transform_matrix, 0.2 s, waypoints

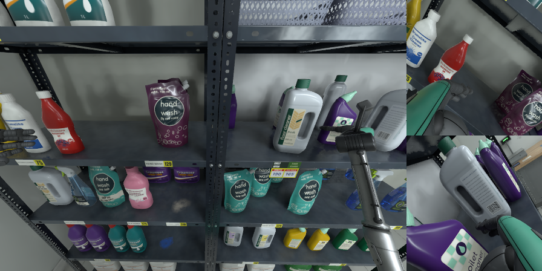R 592 -540 75, 96 -15 -25, -16 -99 -1, 96, tips 15 -18 120, 21 109 123, 4 111 122, -13 112 118, -28 110 99. L 328 391 153, 56 -79 -26, -82 -58 0, 96, tips 15 17 120, 21 -109 123, 4 -112 123, -13 -112 119, -28 -109 99. Base. Camera 93 2 300, 89 1 -46, 1 -100 0
right matrix: 0.249 -0.156 0.956 0.592 -0.045 -0.988 -0.150 -0.540 0.968 -0.006 -0.253 0.075; gripper: 0.096; thumb: 0.015 -0.018 0.120; index: 0.021 0.109 0.123; middle: 0.004 0.111 0.122; ring: -0.013 0.112 0.118; little: -0.028 0.110 0.099
left matrix: 0.151 -0.817 0.557 0.328 -0.212 -0.577 -0.789 0.391 0.965 0.001 -0.260 0.153; gripper: 0.096; thumb: 0.015 0.017 0.120; index: 0.021 -0.109 0.123; middle: 0.004 -0.112 0.123; ring: -0.013 -0.112 0.119; little: -0.028 -0.109 0.099
base: 0.000 0.000 0.000

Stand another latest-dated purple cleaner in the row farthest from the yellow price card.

right matrix: 0.249 -0.156 0.956 0.609 -0.046 -0.988 -0.149 -0.542 0.968 -0.007 -0.253 0.074; index: 0.021 0.112 0.121; little: -0.029 0.110 0.099
left matrix: 0.151 -0.817 0.557 0.328 -0.213 -0.577 -0.789 0.391 0.965 0.001 -0.261 0.153; thumb: 0.015 0.018 0.119; index: 0.021 -0.111 0.121; ring: -0.013 -0.111 0.119
